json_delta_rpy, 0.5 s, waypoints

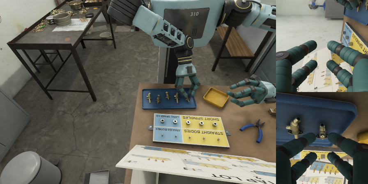R 364 27 42, 60 15 -78, -24 97 0, 17, tips 19 -17 131, 19 17 131, -19 17 131, -19 -17 131. L 442 172 131, 13 -99 0, 0 0 -100, 15, tips 19 16 131, 19 -16 131, -19 -16 131, -19 16 131. Base. Camera 845 -124 567, -67 -11 -74, -10 99 -6

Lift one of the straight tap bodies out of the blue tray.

{"right": {"position": {"x": 3.9, "y": 0.9, "z": -6.5}, "rotation": {"roll": 0.4, "pitch": 0.2, "yaw": 0.3}, "grip": 0.11, "thumb": {"thumb_x": 0.0, "thumb_y": 5.0, "thumb_z": 0.0}, "index": {"index_x": 0.0, "index_y": -5.0, "index_z": 0.0}, "middle": {"middle_x": 0.0, "middle_y": -5.0, "middle_z": 0.0}, "ring": {"ring_x": 0.0, "ring_y": 5.0, "ring_z": 0.0}}, "left": {"position": {"x": -0.2, "y": 0.0, "z": 0.1}, "thumb": {"thumb_x": 0.0, "thumb_y": -0.8, "thumb_z": 0.3}, "index": {"index_x": 0.0, "index_y": -0.4, "index_z": 0.1}, "middle": {"middle_x": 0.0, "middle_y": -0.4, "middle_z": 0.1}, "ring": {"ring_x": 0.0, "ring_y": -0.5, "ring_z": 0.3}}, "base": {"forward": -0.1, "left": 0.1, "turn_left": 0.0}}
